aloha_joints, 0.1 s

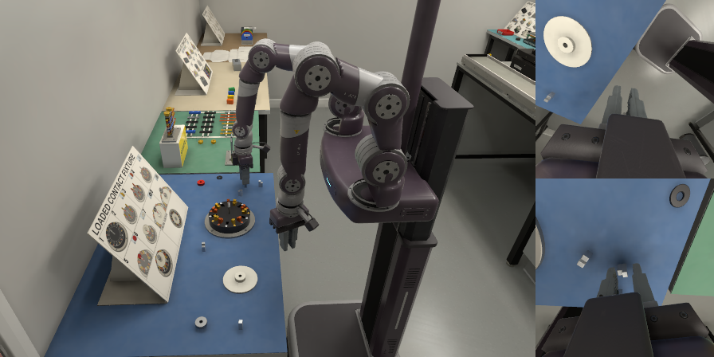R joints 15 42 34 93 0 10 -29, 400 -280 35, 0 0 -100, 24 -97 0, 26. L joints -3 8 48 123 3 1 -67, 277 179 122, 1 0 -100, -92 -39 -1, 14. Torso joints 835. Base. Camera 374 963 877, -4 -83 -56, -100 5 0
[-0.044, 0.131, 0.846, 2.140, 0.048, 0.012, -1.174, 0.15, 0.264, 0.734, 0.602, 1.628, 0.007, 0.181, -0.512, 0.28, 0.835, 0.000, 0.000, 0.000]

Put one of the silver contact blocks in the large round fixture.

[-0.045, 0.144, 0.828, 2.152, 0.039, 0.004, -1.163, 0.15, 0.263, 0.732, 0.603, 1.630, 0.008, 0.181, -0.512, 0.00, 0.835, 0.000, 0.000, 0.000]
